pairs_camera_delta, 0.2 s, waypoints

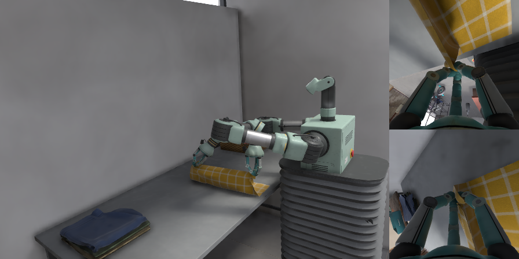R 5 206 1689, -60 78 18, 79 61 3, 0, tips 0 -6 148, 7 8 148, -5 1 148. L 303 227 1453, -3 100 9, 57 -5 82, 2, tips 0 8 149, -7 -6 142, -10 3 145. Base. Camera 1492, -8 -97 -24

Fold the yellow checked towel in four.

R: position x=+8 y=+5 z=+16 rotation rx=-0.5 ry=-0.4 rz=-0.5 grip=+57 thumb thumb_x=+0 thumb_y=+35 thumb_z=-29 index index_x=-41 index_y=-27 index_z=-45 middle middle_x=+41 middle_y=-21 middle_z=-45 | L: position x=+11 y=+4 z=+18 rotation rx=-0.5 ry=-0.5 rz=+0.6 grip=+50 thumb thumb_x=+0 thumb_y=-37 thumb_z=-29 index index_x=-26 index_y=+25 index_z=-35 middle middle_x=+42 middle_y=+16 middle_z=-38 | base forward=+0 left=+0 turn_left=+0.0
